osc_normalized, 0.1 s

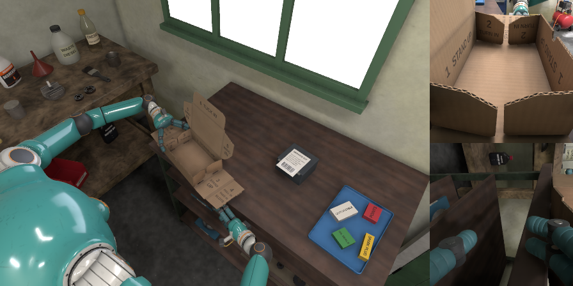R 466 -233 778, 23 91 -33, 7 33 94, 46, tips 0 -32 145, 12 31 147, -12 31 147. L 586 95 866, -16 -94 -31, -98 18 -1, 126, tips 0 79 143, 12 -78 144, -12 -78 145. Base. Camera 111 -556 1735, 48 45 -75, 64 -76 -4

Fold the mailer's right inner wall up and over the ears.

[0.005, 0.014, 0.092, 0.000, 0.000, 0.000, 0.28, 0.000, 0.000, 0.000, 0.000, 0.000, 0.000, 0.000, 0.000, 0.000, 0.000, 0.000, 0.000, 0.000, 0.000, 0.000, -0.99, 0.000, 0.000, 0.000, 0.000, 0.000, 0.000, 0.000, 0.000, 0.000, 0.000, 0.000, 0.000]
